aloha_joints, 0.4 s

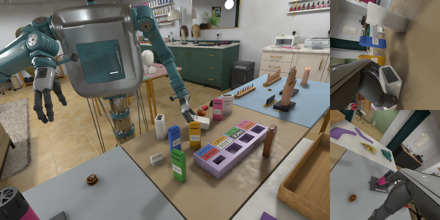R joints 62 30 -66 117 33 -97 70, 462 -97 1101, 0 0 -100, 100 0 0, 96, tips 15 -12 123, 21 106 124, 4 106 125. L joints -41 21 11 113 -2 -27 -16, 255 426 850, 21 54 -81, -93 36 0, 58, tips 16 -9 124, 21 -82 125, 4 -83 125. Torso joints 449. Base. Camera 1006 220 1316, -89 7 -45, 12 99 -10
[-0.709, 0.358, 0.192, 1.980, -0.043, -0.468, -0.284, 0.61, 0.016, -0.009, 0.124, 0.021, -0.082, 0.125, 0.004, -0.083, 0.125, 1.083, 0.528, -1.158, 2.045, 0.576, -1.694, 1.226, 1.00, 0.015, -0.012, 0.123, 0.021, 0.106, 0.124, 0.004, 0.106, 0.125, 0.449, 0.000, 0.000, 0.000]

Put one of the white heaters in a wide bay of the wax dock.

[-0.757, 0.610, 0.231, 2.043, 0.377, -0.602, -0.149, 0.45, 0.017, -0.035, 0.121, 0.020, -0.065, 0.123, 0.004, -0.074, 0.124, 1.083, 0.528, -1.158, 2.045, 0.576, -1.694, 1.225, 1.00, 0.015, -0.012, 0.123, 0.021, 0.106, 0.124, 0.004, 0.106, 0.125, 0.450, 0.000, 0.000, 0.000]
